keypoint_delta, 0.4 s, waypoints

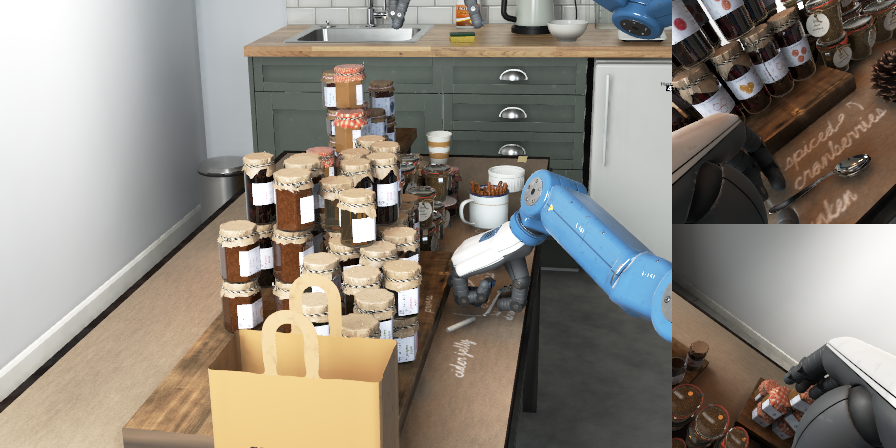R 196 263 2093, 0 100 0, -97 0 23, 136, tips 21 -15 175, 30 148 177, 6 149 178, -18 150 173, -40 147 146. L 248 723 1669, 7 98 16, 89 0 -45, 11, tips 24 -43 154, 25 -90 157, 9 -61 105, -14 -57 94, -30 -55 84. Camera 728, -1 31 95, 100 4 0

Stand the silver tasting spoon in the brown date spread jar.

R500500500500500500500500500 L500510500503501499495501503t500500500i500500500m500500500r500500500l500500500
